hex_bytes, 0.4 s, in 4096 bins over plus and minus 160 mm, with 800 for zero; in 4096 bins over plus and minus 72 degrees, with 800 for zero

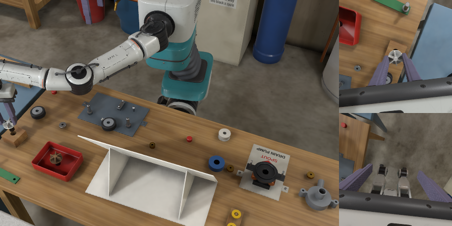R -313 909 1397, 0 100 0, 22 0 98, 128. L -583 1045 901, 0 100 0, -100 0 -3, 38. Base. Camera 2002, 0 74 67, 100 -1 0

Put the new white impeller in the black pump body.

80080080080080080000058E68C577800800800C83800800800
